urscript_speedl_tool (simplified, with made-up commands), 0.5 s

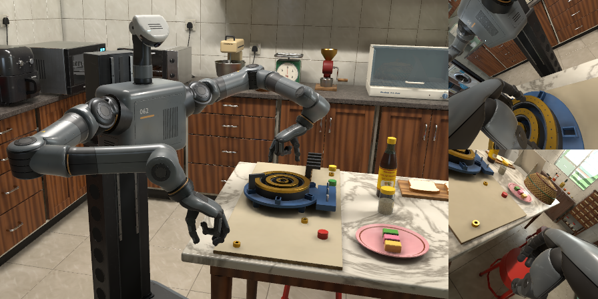R -34 558 1061, 0 100 0, 100 0 8, 30, tips 17 23 123, 26 70 125, 6 70 124, -13 40 66. L 229 529 1626, 0 100 0, 97 0 24, 57, tips 17 4 124, 28 -96 125, 6 -44 75, -13 -40 67. Base. Camera 681, 1 29 96, 100 -2 0

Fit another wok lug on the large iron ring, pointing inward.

right: speedl(in_tool([0.000, 0.000, 0.000, 0.00, 0.00, 0.00]), a=5)
right: rq_move(173)
right: set_thumb([0.000, 0.000, 0.000])
right: set_index([0.000, 0.000, 0.000])
right: set_middle([0.000, 0.000, 0.000])
right: set_ring([0.000, 0.000, 0.000])
left: speedl(in_tool([0.114, 0.197, 0.040, 0.01, -0.01, 0.37]), a=5)
left: rq_move(105)
left: set_thumb([0.000, 0.000, 0.000])
left: set_index([0.000, 0.000, 0.000])
left: set_middle([0.000, 0.000, 0.000])
left: set_ring([0.000, 0.000, 0.000])
set_base([0.000, 0.000, 0.000])
